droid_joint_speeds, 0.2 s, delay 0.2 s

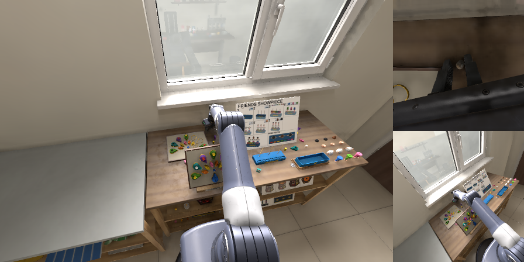R joints 9 81 33 11 48 -31, 778 -81 27, 33 9 -94, 28 -96 0, 22. Torso joints 497. Base. Camera 22 139 785, 69 -12 -71, -17 -98 0

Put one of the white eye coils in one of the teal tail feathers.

[0.00, 0.00, 0.00, 0.00, 0.00, 0.00, 0.93, 0.000, 0.000, 0.000, 0.00]
